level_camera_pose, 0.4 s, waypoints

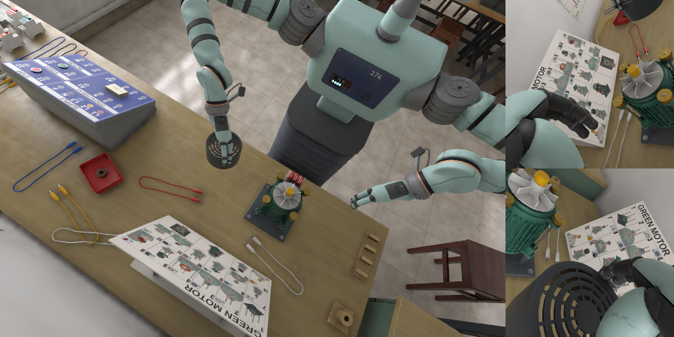R 6 631 380, 0 100 0, 23 0 -97, 81, tips 13 -20 98, 18 96 100, 4 95 103. L 382 557 201, 0 100 0, 97 0 25, 50, tips 12 -8 104, 20 -70 105, 5 -71 105. Base. Camera 1659, 13 89 44, 99 -15 0
R501658345500600500523500403081t500500500i500500500m500500500 L596639300500600500597500525050t500500500i500500500m500500500 B500500500

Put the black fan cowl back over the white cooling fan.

R520648334500600500524500403081t497505502i499486505m500489502 L597639300500600500597500525050m500499500
